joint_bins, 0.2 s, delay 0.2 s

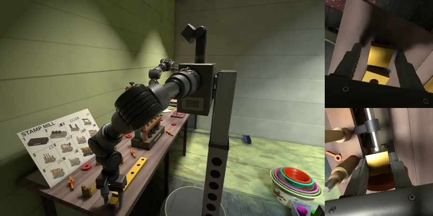R joints 102 28 -109 124 -60 0 94, 422 -124 203, 0 22 -98, 100 1 0, 33. L joints 89 87 -131 105 -48 -10 -154, 274 586 26, 1 0 -100, 98 21 1, 54. Torso joints 804. Base. Camera -99 996 591, 34 -89 -29, -93 -36 1

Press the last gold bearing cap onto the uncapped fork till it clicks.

128 128 128 128 128 128 128 50 128 128 128 128 128 128 128 49 128 128 128 128
